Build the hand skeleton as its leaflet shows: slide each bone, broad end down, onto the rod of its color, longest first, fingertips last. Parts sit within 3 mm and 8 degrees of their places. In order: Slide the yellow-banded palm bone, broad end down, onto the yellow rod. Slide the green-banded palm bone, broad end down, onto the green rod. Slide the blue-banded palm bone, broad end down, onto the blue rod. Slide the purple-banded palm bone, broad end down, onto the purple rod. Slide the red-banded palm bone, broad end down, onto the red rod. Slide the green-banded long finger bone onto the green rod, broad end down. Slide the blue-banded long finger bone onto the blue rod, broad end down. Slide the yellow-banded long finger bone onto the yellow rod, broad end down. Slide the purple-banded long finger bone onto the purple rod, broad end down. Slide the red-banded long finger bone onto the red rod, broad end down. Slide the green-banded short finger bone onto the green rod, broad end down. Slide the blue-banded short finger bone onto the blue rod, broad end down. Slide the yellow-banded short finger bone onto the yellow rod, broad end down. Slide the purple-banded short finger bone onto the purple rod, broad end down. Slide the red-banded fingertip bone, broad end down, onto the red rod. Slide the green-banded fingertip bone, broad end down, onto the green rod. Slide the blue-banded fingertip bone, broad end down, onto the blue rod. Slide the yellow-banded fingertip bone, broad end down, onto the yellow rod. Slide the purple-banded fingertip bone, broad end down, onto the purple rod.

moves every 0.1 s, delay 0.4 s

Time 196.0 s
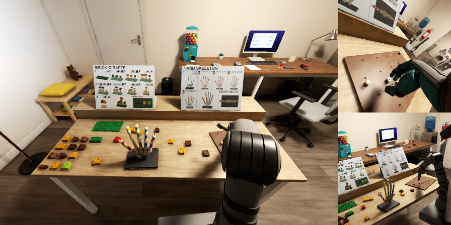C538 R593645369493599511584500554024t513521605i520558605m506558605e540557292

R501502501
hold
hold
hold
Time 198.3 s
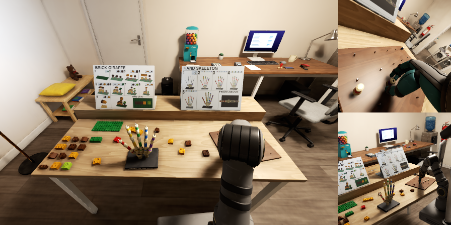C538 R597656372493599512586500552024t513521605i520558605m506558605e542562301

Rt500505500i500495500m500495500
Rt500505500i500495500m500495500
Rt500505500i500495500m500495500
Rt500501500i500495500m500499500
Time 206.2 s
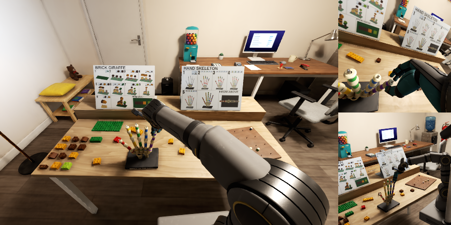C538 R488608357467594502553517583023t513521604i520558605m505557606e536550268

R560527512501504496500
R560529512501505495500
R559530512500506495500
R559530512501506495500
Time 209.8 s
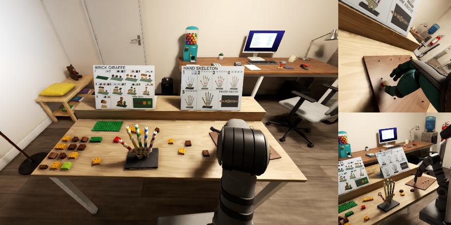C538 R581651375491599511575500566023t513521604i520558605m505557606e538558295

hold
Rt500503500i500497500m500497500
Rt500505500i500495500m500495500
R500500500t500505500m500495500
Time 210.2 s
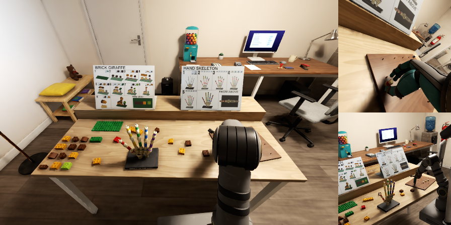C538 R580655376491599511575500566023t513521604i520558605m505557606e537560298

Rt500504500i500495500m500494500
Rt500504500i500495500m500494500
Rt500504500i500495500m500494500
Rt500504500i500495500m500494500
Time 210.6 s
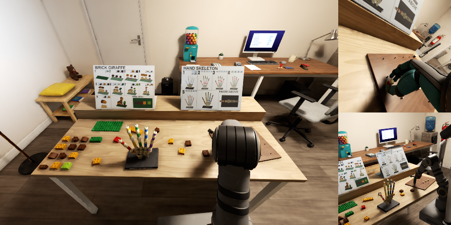C538 R580655376491599511575500566017t513524604i520554605m505554606e537560298

Ri500495500m500494499
Rt500501500i500498500m500498499
Rt500506498i499498499m500498498
Rt500508497m500498498
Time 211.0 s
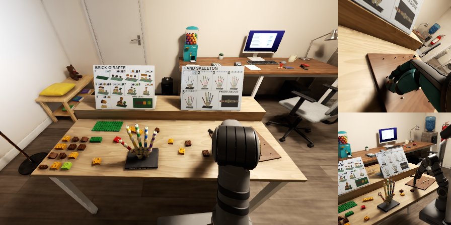C538 R580655376491599511575500566007t513528605i520549606m505547606e537560298

Rt500509498i499497499m500496499
Rt500507498i500496499m500496499
hold
hold
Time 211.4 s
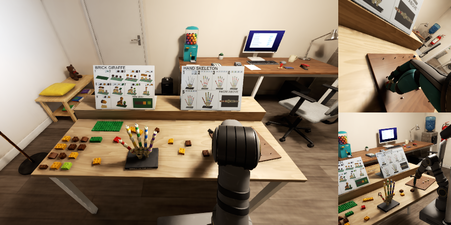C538 R580655376491599511575500566006t513529605i520548606m505546606e537560298

R500493501
R500485500
R496471499500499499500
R490462496499498498500
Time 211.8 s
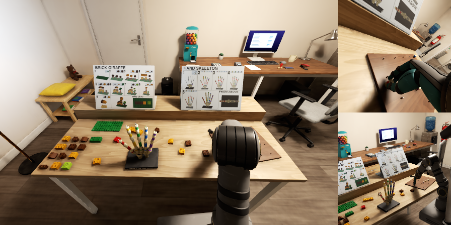C538 R580655376491599511575500566004t513529605i521547606m505546606e537560298

R475456492499496496500
R462456486498494496500
R449461482498493495500
R444467479498493495500
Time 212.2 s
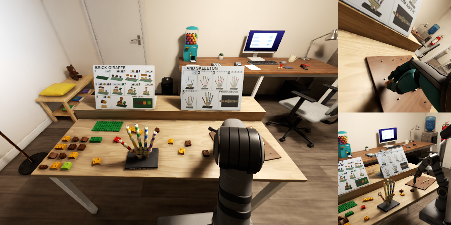C538 R579647375491599511574499567004t513530604i521547606m505546606e536557293

R440474478498493494500
R438477478498493494500t502506498i499496498
R437479478498492493500
R436480477498492493500
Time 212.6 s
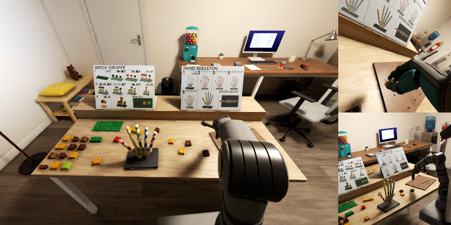C538 R566635371495600509570497572004t513530604i521547606m505546606e534553282

R436480477498491493500
R436480477498491494500
R436480477497491494500
R436480477497491493500
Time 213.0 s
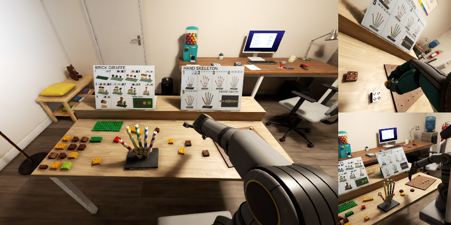C538 R545627364502600507563493578004t513529604i521547605m505545606e541550269

R436481477497491493500
R436481477498491493500
R436481477498491494500
R436481477498491493500
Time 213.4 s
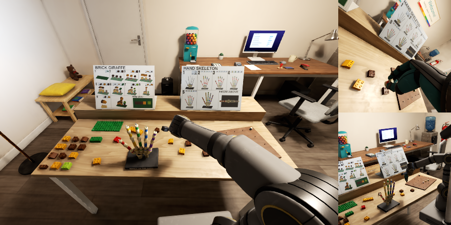C538 R521619355511599505552490585004t514529604i521547605m505545606e543550265

R436481478498491493500
R436481478498491493500
R436482479498491494500
R436483481498491494500
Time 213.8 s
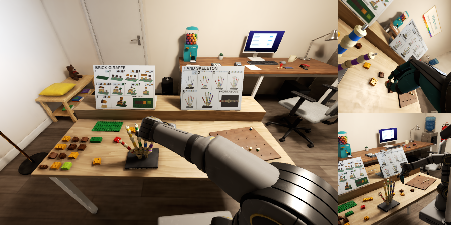C538 R499612348518598505542488590004t514529604i521547605m505545606e536550267

R435485485498492494500e454513508
R433488490498492494500
R432494499498492494500
R434501509498492494500
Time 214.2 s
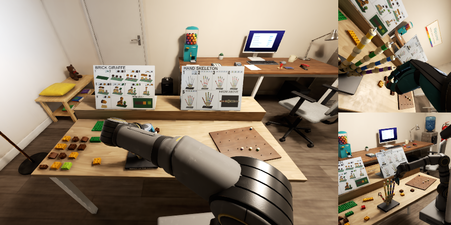C538 R477606341526596505531487594004t514529604i521547605m505545606e525552271

R443512523498492495500
R454520535499493496500
R467524540500494497500
R477524538500495497500
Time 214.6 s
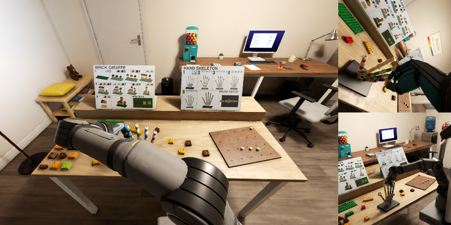C538 R460604333532595506520487597004t514529604i521547605m505545606e515558269

R487519528
R494514519500498499500
R498507510
hold
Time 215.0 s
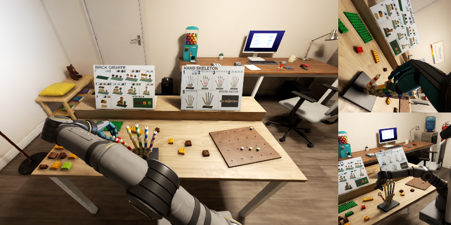C538 R438611348538592507512488599004t514529604i521547605m505545606e490576282

hold
hold
hold
hold
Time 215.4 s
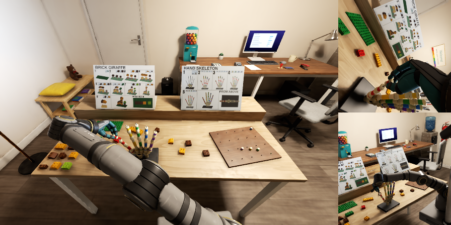C538 R436615352538592507510488599004t514529604i521547605m505545606e487581286

hold
hold
hold
R502499501
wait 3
R502501500500499499500
R504503499501499498500
R505504499
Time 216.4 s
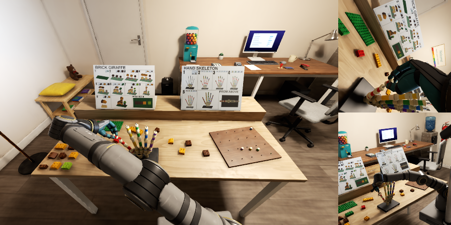C538 R437615353538592507510488599004t514529604i521547605m505545606e488581286

R505505500
R505506501
R505508501
R505507500
R504506500t500506499
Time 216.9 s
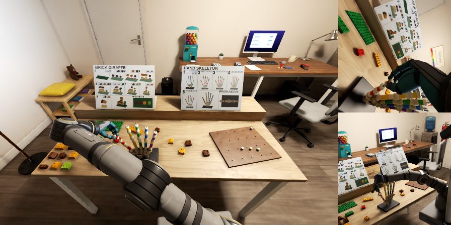C538 R438616352540591508509487599004t514529604i521547605m505545606e488580285

Rt500505499m500498499
hold
hold
Rt500504499i499497499
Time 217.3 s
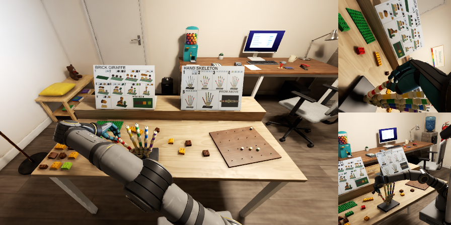C538 R439618352540591508509487599004t514529604i521547605m505545606e489578284

Rt500501500i500499500m500499500
Rt500499500i500501500m500501500
Rt500499500i500501500m500502500
Rt500498500i500502500m500502500
Rt500497500i500503500m500503500
Rt500495500i500506500m500507500
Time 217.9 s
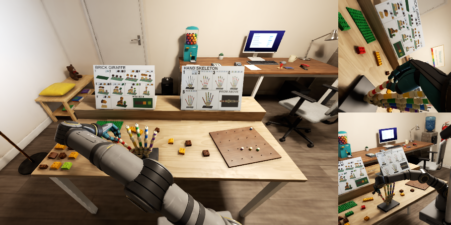C538 R439619353540591508509487599005t513529605i521548606m506545606e490577284

Rm500508500
Rt500498500i499503500
hold
R500498501i499501500
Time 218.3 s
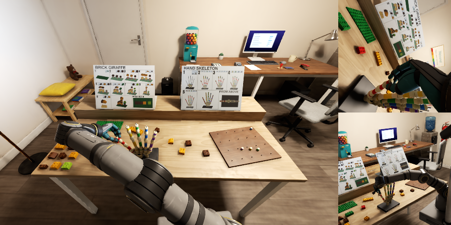C538 R439619353540591508509487599010t513526605i521550605m506548606e490577284

R496490501t499499500i500502500m500502500
R494480500
R502463500499499501500
R517451500499499503500
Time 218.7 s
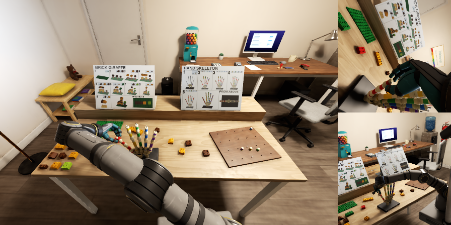C538 R439619353540591508509487599019t513523605i520555605m506555606e490577284

R535445502499499504500
R547447502499499504500
R556453503499499504500
R561459503499499504500
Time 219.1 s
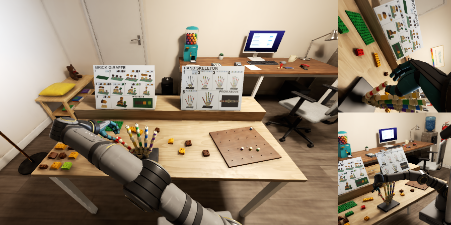C538 R438613352540591508509487599021t513523605i520556605m506557606e489579285

R566468503499499505500
R569476504499499505500
R572485504499499505500
R573493505499498505500
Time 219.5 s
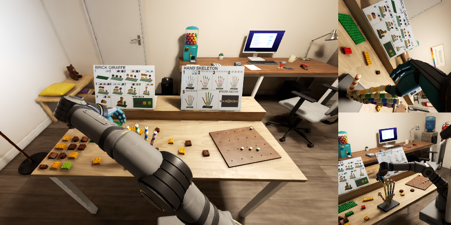C538 R451596353535593508508489599021t512522605i520556605m506557606e501566281

R573502505498498505500
R572509505498498505500
R571516505498499505500
R570521505499499505500
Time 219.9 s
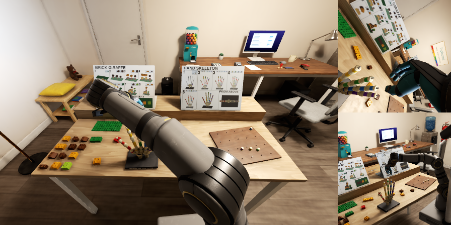C538 R481587352529595508506490599021t512522605i520556605m506557606e530554269

R569526505499499506500
R568528505499499506500
R567529505499498506500e529505482
R567530505499498506500e526506485
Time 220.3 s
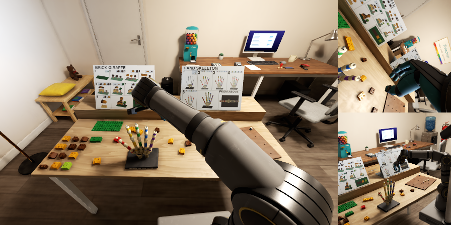C538 R502589353523597507504492600021t512522605i520556605m506557606e542552263

R567530505498498506500e523506489
R567530505498499505500e519506492
R567529506499499505500
R567529506499498505500
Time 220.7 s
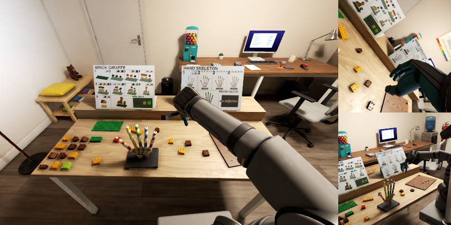C538 R528600355515599506503494600022t512522605i520557605m506557606e556553254

R567530506499498506500
R567529505499498506500e526509508
R567529505499499505500e533513509
R567530505499499505500
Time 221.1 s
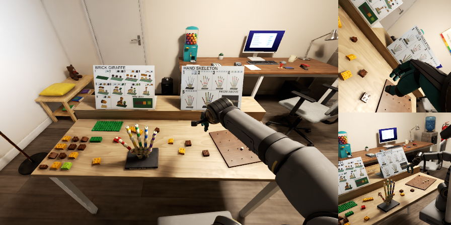C538 R551610357508600504501496600022t512522605i520557605m506557606e562555252

R567531505499499505500
R567531505499499505500
R568531505499499504500
R567531505499499504500
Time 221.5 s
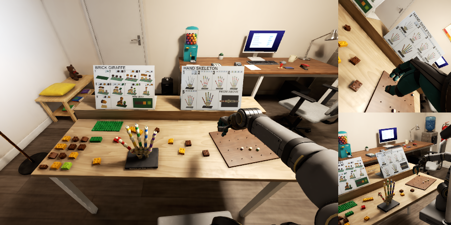C538 R573620359501600503499497600022t512522605i520557605m506557606e573560255

R567531505499499504500
R566531505499499504500
R565531505499499504500
R563532505499499504500
